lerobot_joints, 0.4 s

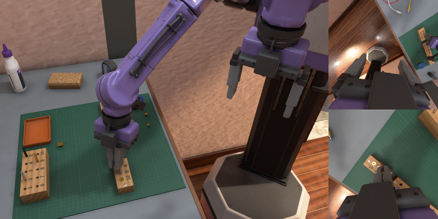R joints 120 -6 -23 75 51 -49 -25, 634 -329 53, 20 2 -98, 11 -99 0, 7. L joints 136 -14 39 48 16 -108 73, 547 -44 318, 0 0 -100, 0 -100 0, 94. Torso joints 761. Camera 1012 8 675, -66 -35 -67, -48 88 1
{"right_j1.pos": 119.9, "right_j2.pos": -6.2, "right_j3.pos": -22.6, "right_j4.pos": 74.6, "right_j5.pos": 51.4, "right_j6.pos": -48.9, "right_j7.pos": -25.4, "right_grip.pos": 7, "left_j1.pos": 135.9, "left_j2.pos": -14.1, "left_j3.pos": 39.4, "left_j4.pos": 48.4, "left_j5.pos": 16.5, "left_j6.pos": -107.6, "left_j7.pos": 72.9, "left_grip.pos": 100, "t1.pos": 761.0}

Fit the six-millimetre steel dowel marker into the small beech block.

{"right_j1.pos": 119.2, "right_j2.pos": -6.1, "right_j3.pos": -22.5, "right_j4.pos": 73.6, "right_j5.pos": 51.2, "right_j6.pos": -49.0, "right_j7.pos": -25.3, "right_grip.pos": 7, "left_j1.pos": 135.9, "left_j2.pos": -14.1, "left_j3.pos": 39.4, "left_j4.pos": 48.3, "left_j5.pos": 16.5, "left_j6.pos": -107.7, "left_j7.pos": 73.0, "left_grip.pos": 100, "t1.pos": 761.0}
